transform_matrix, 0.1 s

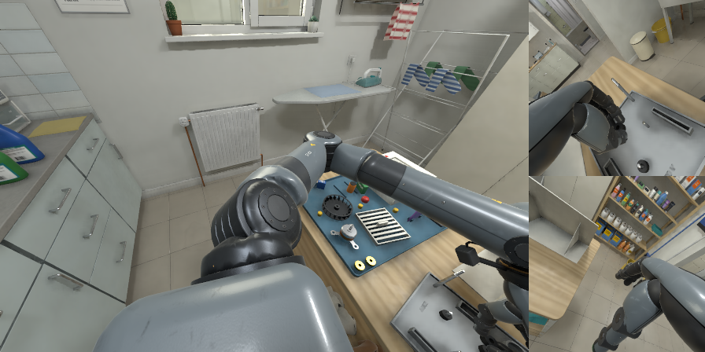R 385 -415 372, 1 0 -100, 100 2 1, 96, tips 17 -13 122, 29 106 123, 6 107 125, -18 107 121. L 479 32 85, 0 0 -100, 2 100 0, 9, tips 17 -34 123, 25 -59 124, 6 -59 125, -13 -42 57. Base. Head 77 42. Camera 69 82 517, 16 73 -66, 98 -22 0
right matrix: -0.016 1.000 0.008 0.385 1.000 0.016 0.000 -0.415 0.000 0.008 -1.000 0.372; gripper: 0.096; thumb: 0.017 -0.013 0.122; index: 0.029 0.106 0.123; middle: 0.006 0.107 0.125; ring: -0.018 0.107 0.121
left matrix: -1.000 0.024 -0.001 0.479 0.024 1.000 -0.003 0.032 0.001 -0.003 -1.000 0.085; gripper: 0.009; thumb: 0.017 -0.034 0.123; index: 0.025 -0.059 0.124; middle: 0.006 -0.059 0.125; ring: -0.013 -0.042 0.057
base: 0.000 0.000 0.000
head: 1.348 0.725

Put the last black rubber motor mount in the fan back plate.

right matrix: -0.014 1.000 0.009 0.383 1.000 0.014 0.001 -0.417 0.001 0.009 -1.000 0.372; index: 0.029 0.106 0.124
left matrix: -0.999 0.033 -0.002 0.479 0.033 0.999 -0.003 0.028 0.002 -0.003 -1.000 0.085; gripper: 0.000; thumb: 0.018 -0.044 0.120; index: 0.024 -0.054 0.123; middle: 0.006 -0.053 0.122; ring: -0.013 -0.041 0.058
base: 0.000 0.000 0.004
